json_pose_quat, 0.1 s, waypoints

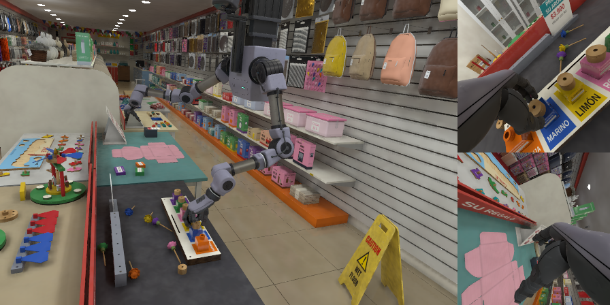R 541 -698 328, -35 -46 -82, 62 -77 16, 96, tips 15 -12 123, 26 105 124, 5 106 125, -16 106 122, -40 102 103. L 389 372 91, -1 -1 -100, -98 17 1, 38, tips 15 -20 124, 23 -74 125, 5 -73 125, -11 -41 65, -27 -38 59. Base. Camera 735 1451 745, -38 -88 -28, -92 37 8
{"right": {"position": [0.541, -0.698, 0.328], "rotation": [0.170, 0.906, 0.295, -0.249], "gripper": 0.096, "thumb": [0.015, -0.012, 0.123], "index": [0.026, 0.105, 0.124], "middle": [0.005, 0.106, 0.125], "ring": [-0.016, 0.106, 0.122], "little": [-0.040, 0.102, 0.103]}, "left": {"position": [0.389, 0.372, 0.091], "rotation": [0.007, 0.643, -0.766, -0.002], "gripper": 0.038, "thumb": [0.015, -0.020, 0.124], "index": [0.023, -0.074, 0.125], "middle": [0.005, -0.073, 0.125], "ring": [-0.011, -0.041, 0.065], "little": [-0.027, -0.038, 0.059]}, "base": [0.000, 0.000, 0.000]}

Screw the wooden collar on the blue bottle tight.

{"right": {"position": [0.542, -0.698, 0.329], "rotation": [0.168, 0.906, 0.301, -0.247]}, "left": {"position": [0.390, 0.371, 0.091], "rotation": [0.001, 0.791, -0.612, -0.001], "thumb": [0.015, -0.021, 0.124], "index": [0.022, -0.073, 0.125], "ring": [-0.012, -0.041, 0.065]}}
